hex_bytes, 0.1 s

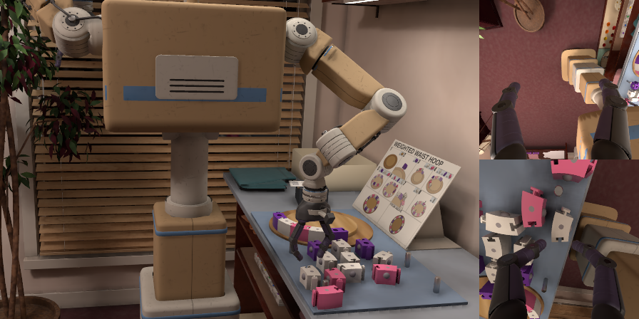R 202 542 1240, 0 100 1, -94 0 -34, 41, tips 0 -29 145, 0 29 146. L -456 101 1561, 0 100 0, 98 0 21, 126, tips 0 75 146, 0 -74 147. Base. Camera 1390, 1 23 97, 100 -4 0

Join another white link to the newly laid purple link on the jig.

802803808800800800AC4800800800800800800800800800800800800000800800800800800800800800800
